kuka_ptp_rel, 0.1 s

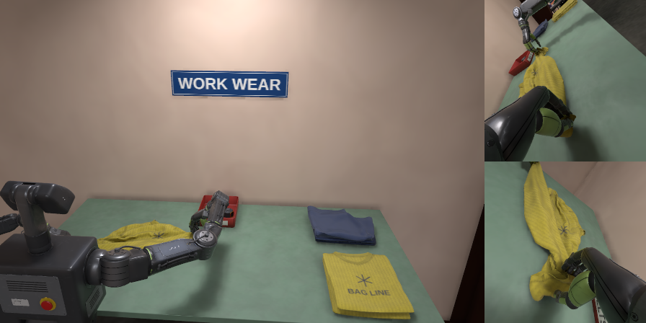R joints 74 51 -60 53 106 -84 -70, 567 -379 59, 1 0 -100, 36 93 1, 42, tips 15 18 124, 21 76 125, 4 75 125, -13 76 121, -27 78 110. L joints 63 67 -62 131 92 -63 -13, 344 159 65, 0 1 -100, -30 95 1, 0, tips 15 -37 125, 21 -53 126, 2 -49 126, -13 -48 122, -27 -49 110. Torso joints 333. Base. Camera -830 -663 994, 93 6 -37, 6 -100 0

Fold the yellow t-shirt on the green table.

R: PTP_REL {A1 0.24, A2 0.06, A3 0.03, A4 0.04, A5 -0.02, A6 -0.24, A7 0.14}
R: GRIP(42.1)
